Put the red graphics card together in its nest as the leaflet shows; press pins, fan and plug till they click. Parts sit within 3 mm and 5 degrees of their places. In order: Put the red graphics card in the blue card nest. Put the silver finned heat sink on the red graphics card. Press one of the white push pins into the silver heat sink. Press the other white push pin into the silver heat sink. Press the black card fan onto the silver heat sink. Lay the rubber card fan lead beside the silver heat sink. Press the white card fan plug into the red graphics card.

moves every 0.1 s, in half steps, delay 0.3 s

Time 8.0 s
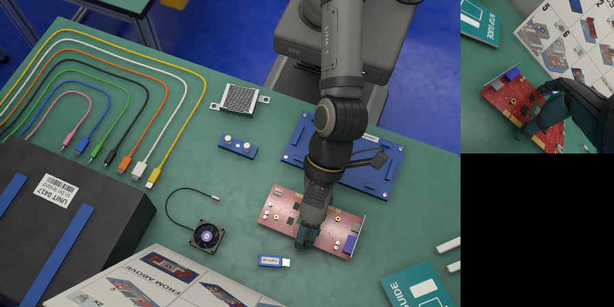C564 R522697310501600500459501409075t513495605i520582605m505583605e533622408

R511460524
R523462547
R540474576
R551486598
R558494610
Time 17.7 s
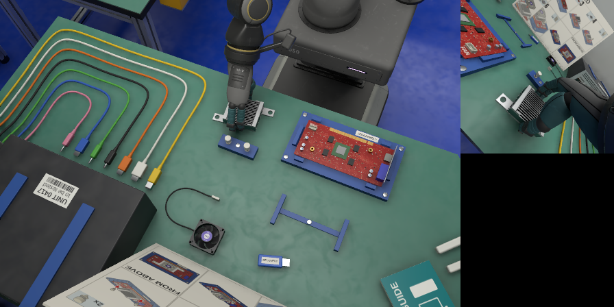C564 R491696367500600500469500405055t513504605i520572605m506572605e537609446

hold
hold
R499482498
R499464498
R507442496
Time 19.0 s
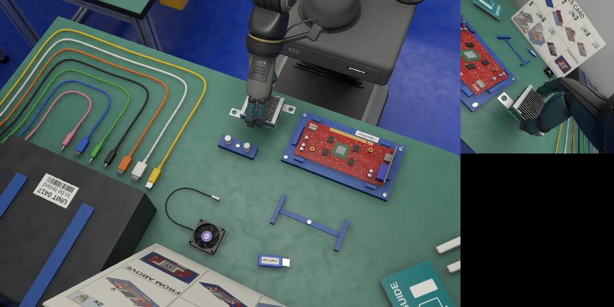C564 R506684360500600500465500406053t513507604i519572605m505572605e541609452

R609502446498508499500
R587510457
R563518468499504498500
R537524483
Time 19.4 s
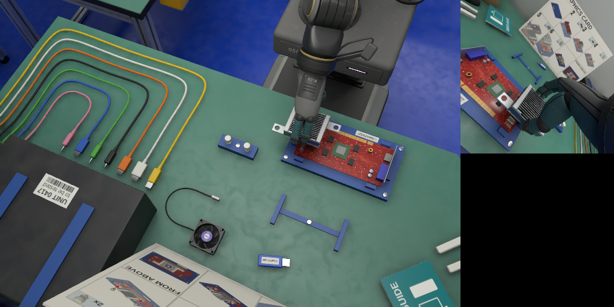C564 R526684350499600500461500408053t513507604i519572605m505572605e543609446

R519526492
R506520498
hold
Rt499521498i500491500m500488498
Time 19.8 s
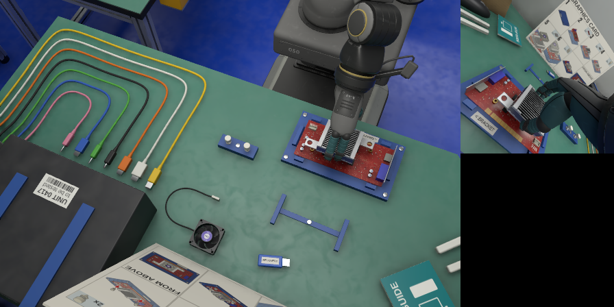C564 R537688344500600500459500409053t513507604i519572605m505572605e543609441

hold
R498498499
hold
R498504499
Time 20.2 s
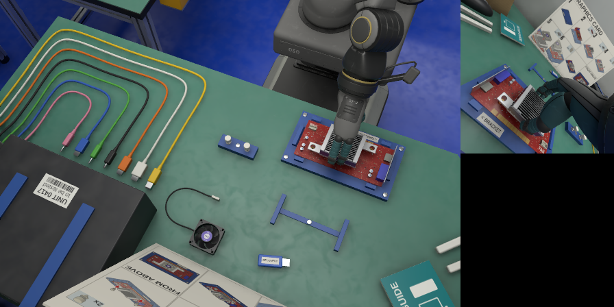C564 R538690344500600500459500409053t512507605i519572605m505572605e543609440

R498508501
R498510501
R498508501t502521497m500488498
R498508501
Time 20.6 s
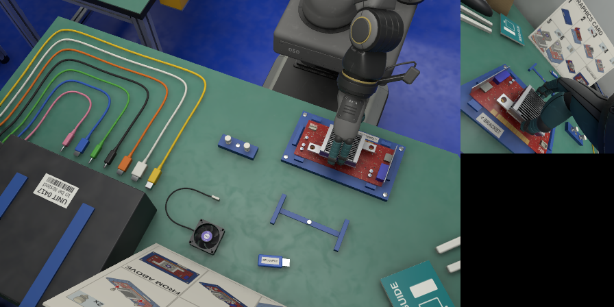C564 R538690344500600500459500409053t511507605i520572605m505572605e543609440

R498506501
R498506501
hold
hold
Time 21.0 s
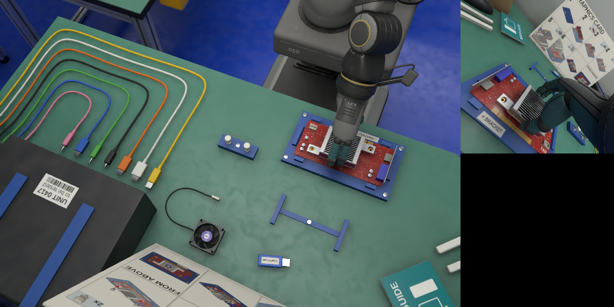C564 R538691344500600500459500409053t512507605i520572605m506572605e543609439

R498502501
R498500501
R500500500
R500500500500502500500
Rt503521498
R500500500500504500500
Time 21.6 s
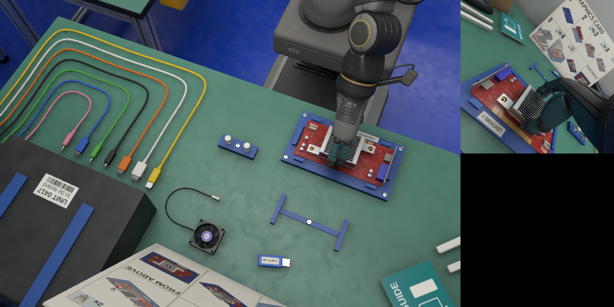C564 R538691344500600500459500409052t512507604i520572605m506572605e543609439

R500500500
hold
R500502500
hold
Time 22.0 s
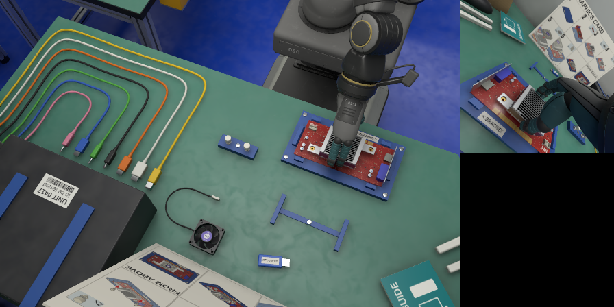C564 R538692344500600500457500410053t513507605i520572605m506572605e543609439

R498504501
hold
hold
hold
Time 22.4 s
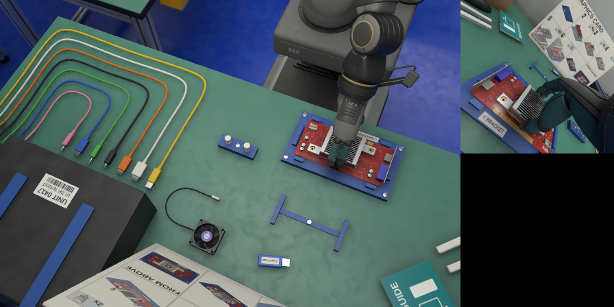C564 R538692344500600500457500410053t513507605i520572605m506572605e543609439

R498500499t501511499i499495500m500494499
Rt499500500i499500500m500499500
Rt500499500i500501500m500501500
R498498499t500499500i500502500m500502500
Rt500499500i500502500m500502500
Rt500498500i500503500m500503500
Rt500494500i500505500m500506500
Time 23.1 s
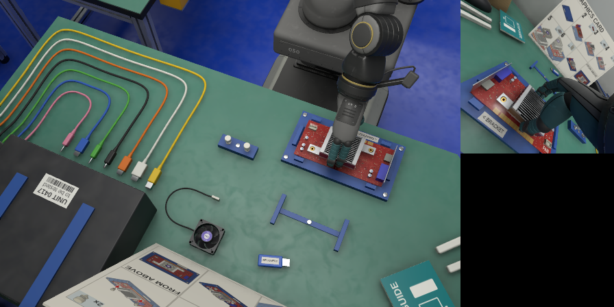C564 R538692344500600500457500410056t512504605i520574605m506574605e543609439

R498496501m500505500
R498484501
R494472500t500503500i500498500m500497500
R477464501t500510500i500491500m500490500
R454464501t500512500i500489500m500488500
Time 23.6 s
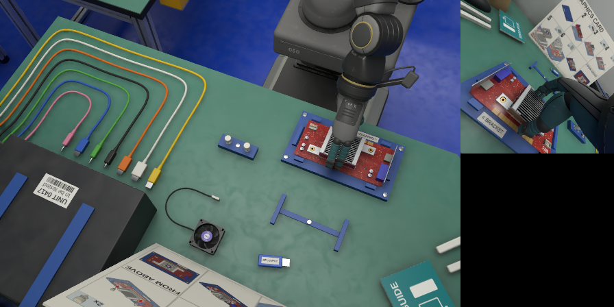C564 R538692344500600500457500410067t512499605i520579605m506579605e543609439

R426474504t500511500i500489500m500488500
R401488505t500511500i500489500m500488500
R383496506t500510500i500488500m500488500
R376500506500498500500t500510500i500495500m500495500
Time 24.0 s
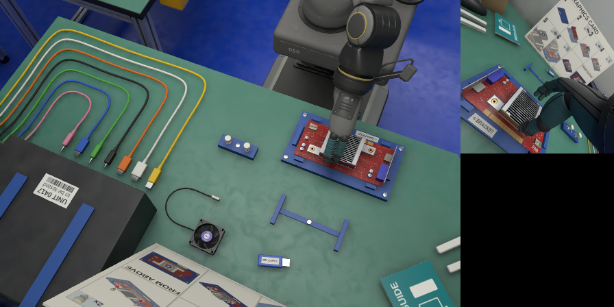C564 R534687344500600500457500410052t512506605i520571606m506571605e543609442

R378500506t500503500i500495500m500496500
R380500505t500504500
R395504505t500502499i500497499m499497499
R411508504t501510497i500494498m499494498
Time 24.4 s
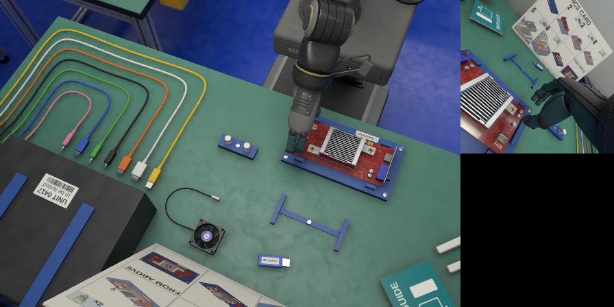C564 R513685346501600500458500409027t512520605i520559606m506558606e540609440

R442514503t500501500i500499500m500499500
R470516503
hold
R496506501
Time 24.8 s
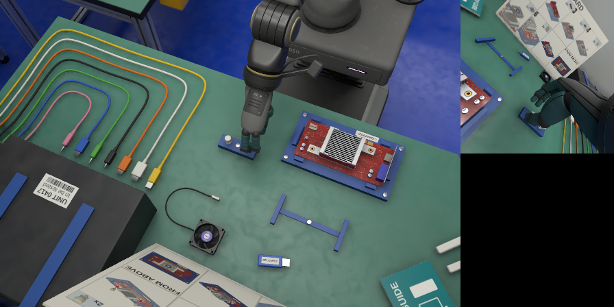C564 R497686346501600500458500409019t513523604i520555605m505555605e537610437

Rm500501500
hold
hold
R502512499502498499500
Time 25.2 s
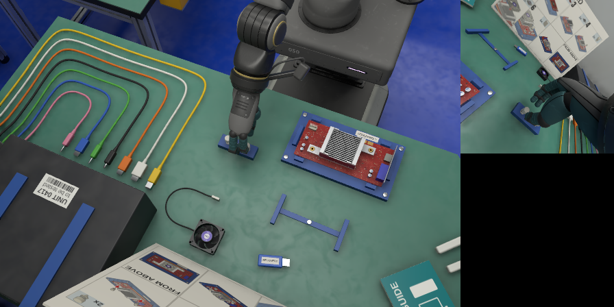C564 R493688347500600500458500409021t512522605i520556605m506555605e536610435

R502522499
R501528498
R500524500
R500516500
hold
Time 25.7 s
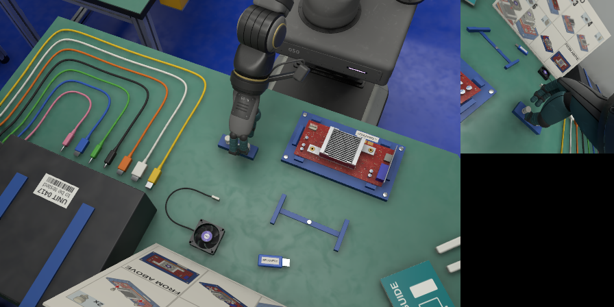C564 R494690347500600500459501409021t512522605i520556605m506556605e536611434

hold
Rt500503500i500497500m500497500
Rt500506500i500495500m500495500
Ri500495500m500495500
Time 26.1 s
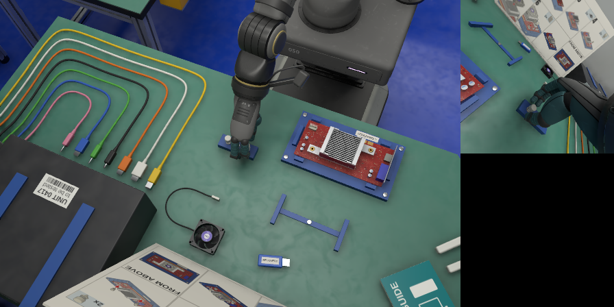C564 R494693347500600501459501409021t512522605i520556605m506556605e535611433

Rt500505500i500494500m500495500
Rt500505500i500494500m500495500
Rt500505500i500494500m500495500
Rt500500499i500494500m500499500
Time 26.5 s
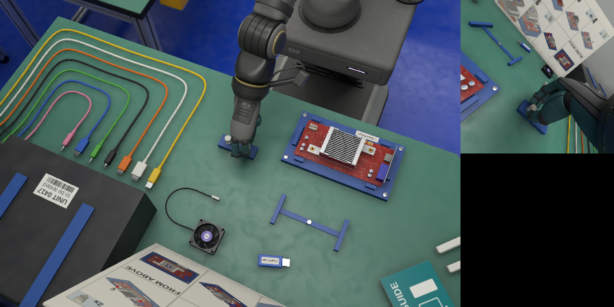C564 R494693347500600500459501409010t513528605i520550606m506551605e535611433

Rt501507497i500497498m500497498
Rt501513495i499495497m499495497
Rt502516495i498495497m499493497
Rt501512497i499496498m499495498
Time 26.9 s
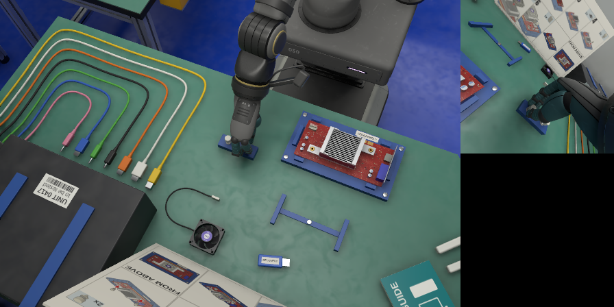C564 R494693347500600500459500409006t512528605i520546606m506549606e535611433

Rt501510497i499495498
Rm500494497
hold
hold
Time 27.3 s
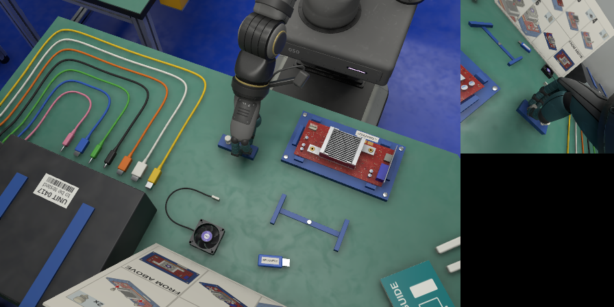C564 R494693347500600500459501409004t513531604i520547605m505549605e535611433

R498490499
R498478499
R500462500
R506454500
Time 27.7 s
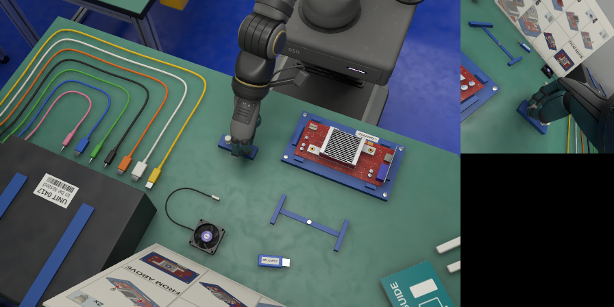C564 R494693347500600500459501409004t513531604i520546605m505549605e535611433

R531454499t502511496i498494498
R561462496
R594476494t502512496m500493497
R613488495t501512496
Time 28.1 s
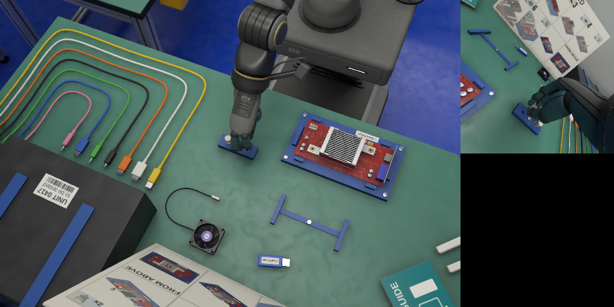C564 R494686347500600500459500409004t513531604i520546605m505549605e536610435

R624496496
R628500495t501514495i498492497m499492496
R628500495t502515494
R628500495
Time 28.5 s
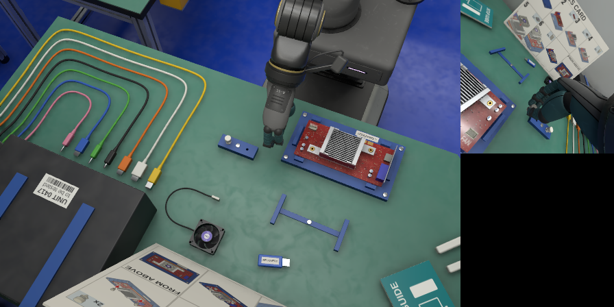C564 R511683346500600500459500409004t513531604i520546605m506549605e540609440

R626498495
R622502494
R599510495
R570520497
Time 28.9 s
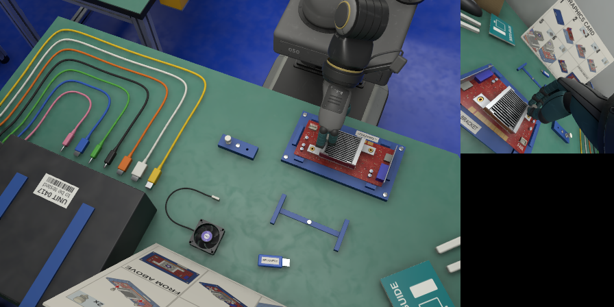C564 R536682345500600500459500409003t513531604i520546605m505548605e544609443

R539528499
R518528499
R506520500t501509497i499494497m500494497
hold
